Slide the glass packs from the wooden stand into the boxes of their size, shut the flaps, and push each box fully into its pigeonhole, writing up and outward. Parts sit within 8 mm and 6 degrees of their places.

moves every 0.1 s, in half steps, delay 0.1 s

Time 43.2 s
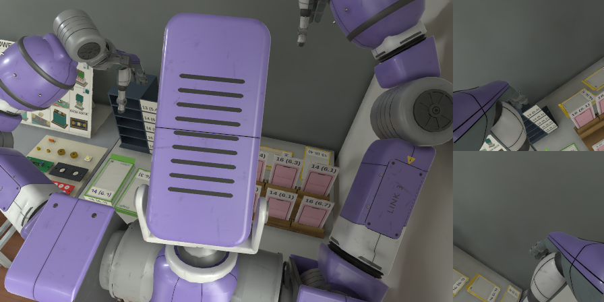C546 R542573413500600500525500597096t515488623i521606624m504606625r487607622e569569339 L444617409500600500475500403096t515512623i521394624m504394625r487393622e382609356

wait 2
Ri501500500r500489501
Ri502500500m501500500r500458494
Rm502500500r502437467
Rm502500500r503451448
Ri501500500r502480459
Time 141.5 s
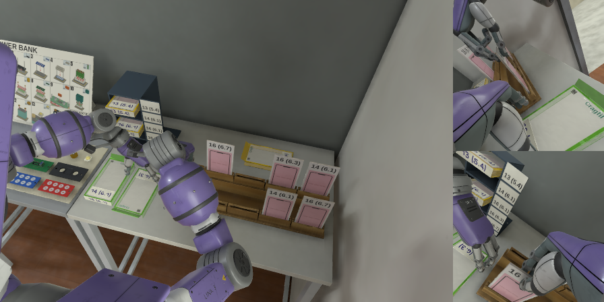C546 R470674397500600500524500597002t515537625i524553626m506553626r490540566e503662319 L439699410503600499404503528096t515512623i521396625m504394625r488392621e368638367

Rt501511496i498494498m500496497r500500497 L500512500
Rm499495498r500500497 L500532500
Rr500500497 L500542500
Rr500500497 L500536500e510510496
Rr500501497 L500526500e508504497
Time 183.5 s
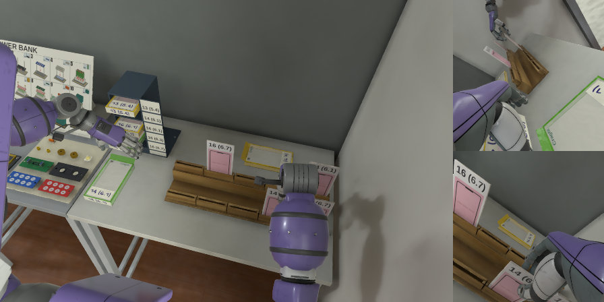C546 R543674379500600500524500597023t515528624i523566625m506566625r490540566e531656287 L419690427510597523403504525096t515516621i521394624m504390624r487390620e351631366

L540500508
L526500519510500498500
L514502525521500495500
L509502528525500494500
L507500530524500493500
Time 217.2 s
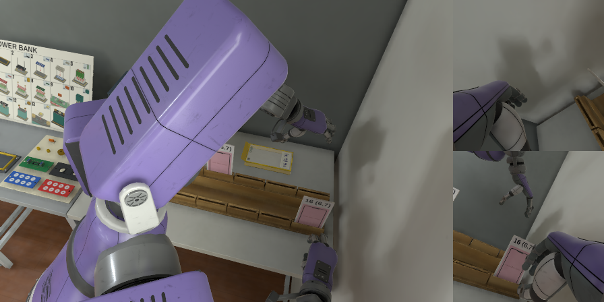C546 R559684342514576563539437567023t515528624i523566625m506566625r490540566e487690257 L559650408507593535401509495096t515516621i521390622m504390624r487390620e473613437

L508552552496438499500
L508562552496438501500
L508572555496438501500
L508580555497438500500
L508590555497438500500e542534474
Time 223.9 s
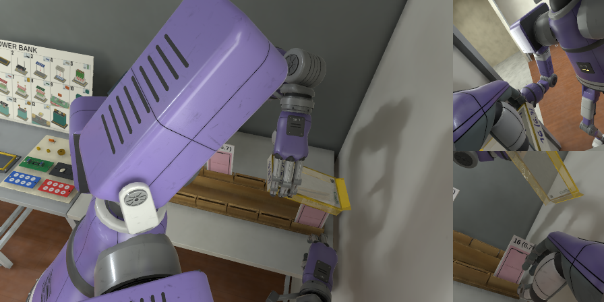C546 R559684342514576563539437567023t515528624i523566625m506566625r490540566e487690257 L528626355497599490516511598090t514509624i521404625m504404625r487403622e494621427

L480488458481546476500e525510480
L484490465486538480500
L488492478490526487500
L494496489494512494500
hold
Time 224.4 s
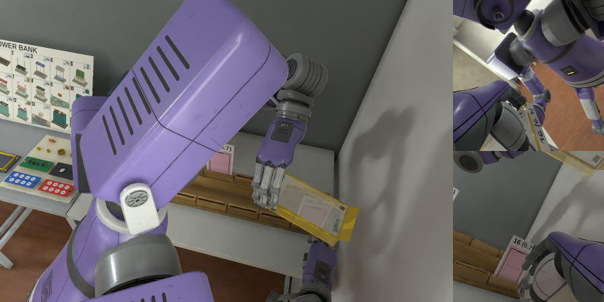C546 R559684342514576563539437567023t515528624i523566625m506566625r490540566e488690257 L524623346508597476551517584090t514509624i521404625m504404625r487403622e500625422

L500500500
Lt499456502m501516499r500506500
B499500501
B497500506
B493501515
Lr500507501 B488502526
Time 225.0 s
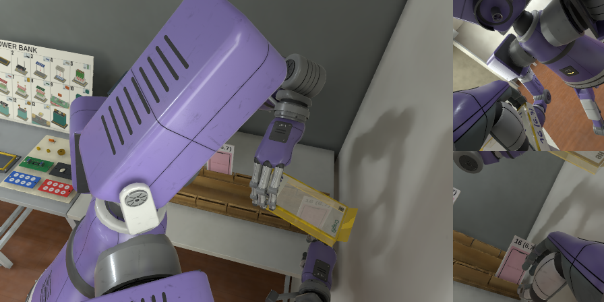C546 R558684344513576563539437568023t515528624i523566625m506566625r490540566e487690257 L523623346509597475550517585090t513509624i521405625m505404625r487403621e499625422

B483502536
B478503546
B475503554
B471503563
B468503569
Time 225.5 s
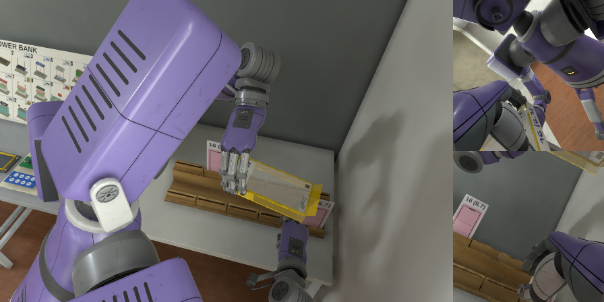C546 R540684358502576565527437573023t515528624i523566625m506566625r490540566e486690261 L506623355513596477535517592090t513509624i521405625m505404625r487403622e473625425

B466503573
B465503576
Lt501456502m500516499 B464503578
B464503577
B465503575
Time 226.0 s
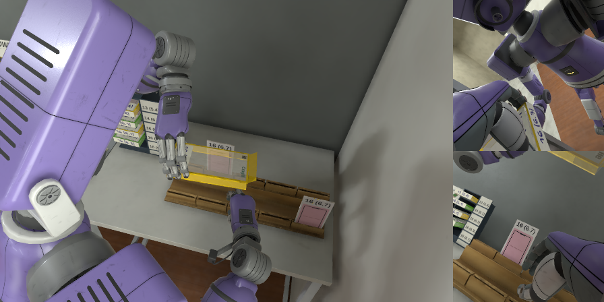C546 R505684376484576563505437578023t515528624i523566625m506566625r490540566e481690267 L473623363519596482507517598090t514509624i521405625m505404625r487403622e422625421

B466503573
B469503567
B471503562
B474502556
B478502548
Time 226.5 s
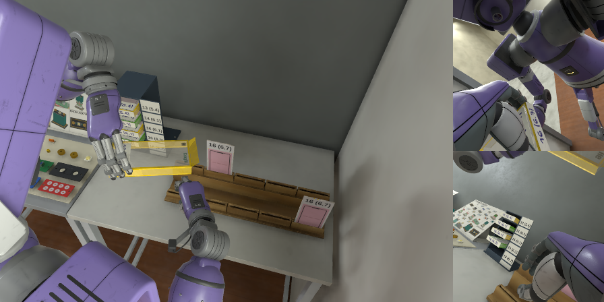C546 R470684382468576556484437576023t515528624i523566625m506566625r490540566e475690271 L442623361523596487481517597090t514509624i521404625m504404625r487403622e377625403

B483502537
B487502528
B492501518
hold
Lt502457502
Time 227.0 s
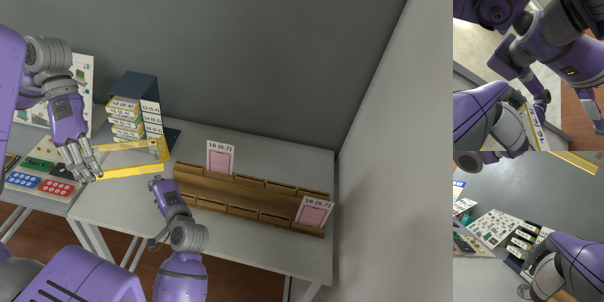C546 R455684382462576552476437574023t515528624i523566625m506566625r490540566e472690272 L429623358524596490470517594090t514509624i521404625m504404625r487403622e357625390

hold
hold
hold
R525494497496504499500 L497516509501506490500
R558488495490510496500 L499536521503512480500
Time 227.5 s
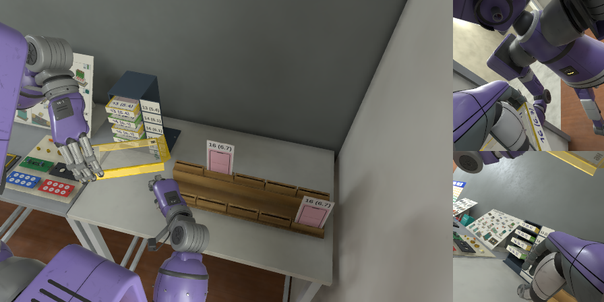C546 R455684382462576552476437574023t515528624i523566625m506566625r490540566e472690272 L430624358525596490471517594090t515509624i521404625m504404625r487404622e357625390

R589484495484514496500 L496556535505518469500
R607480493480516495500 L495570542508522460500
R619476490479518493500e564476520 L495580548509526456500t499457502r501506501
R624474490477520492500e565472522 L495584551509528453500
R623476491477520492500e568466522 L496586552509528453500
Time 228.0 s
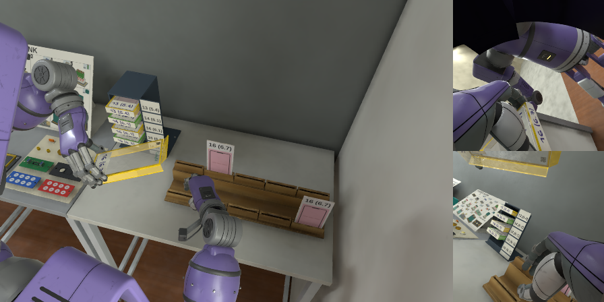C546 R480679380472585545484450585023t515528624i523566625m506566625r490540566e485686275 L430639368551585488494518598090t515509624i521404625m504404625r487403622e349641385

R622476493479520493500e567462520 L498584551508526455500
R624474493479520493500e568456522 L499582550509526456500
R620476491477518492500e564452520 L499572544508524460500
R626476491477520492500 L499558535507518467500
R622478493479520493500 L500538523507512479500
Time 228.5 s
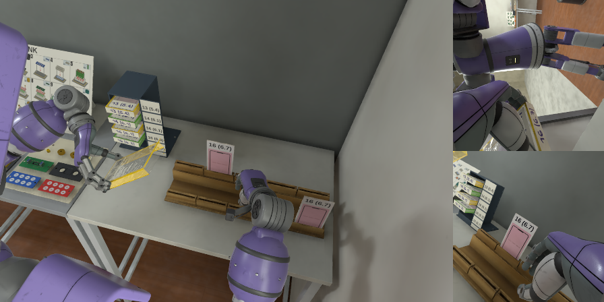C546 R519672376486595527500472596023t515528624i523566625m506566625r490540566e504675281 L430662382579556475526506596090t515509624i521404625m504404625r488403622e347656376

R620478491479520490500 L500520511504506490500
R623476491479520490500
R622476493479520493500
R622480493480520492500
R602500493483516492500
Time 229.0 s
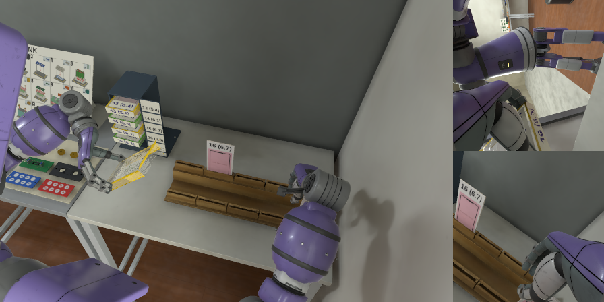C546 R553666374496600509517492598023t515528624i523566625m506566625r490540566e519657289 L430665384582550473530502595090t515509624i521404625m504404625r488403622e348658375

R581520495484512493500
R544538498 Lt498458502r500506500
R513544501499502496500
R499532501
hold
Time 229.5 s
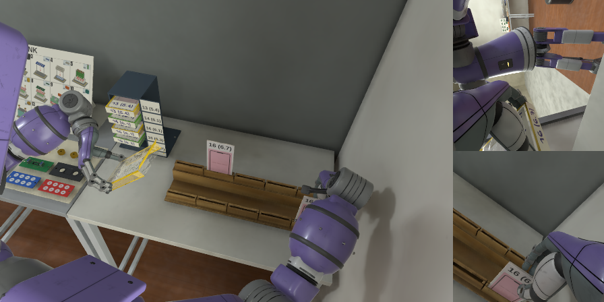C546 R567674372500600500524500597023t515528624i523566625m506566625r490540566e522650294 L430665384582551473530502595090t514509624i521404625m504404625r487403622e348658375

hold
hold
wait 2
Rt500505500i500495500m500495500
Lt501458502i499529499r500507501
Ri500495500m500495500
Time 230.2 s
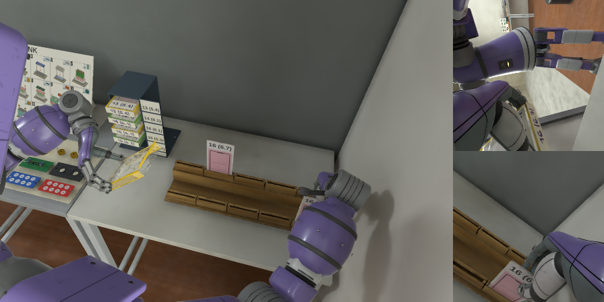C546 R567674372500600500524500597018t515530624i523564626m506563625r490540566e521651294 L430665384582551473530502595090t514509624i521404625m504404625r487403622e348658375

Rt500504500i500495500m500495500
Rt500504500i500495500m500495500
Rt500504500i500495500m500495500
Rt500504500i500494500m500495500
Rt499504500i500494500m500495500
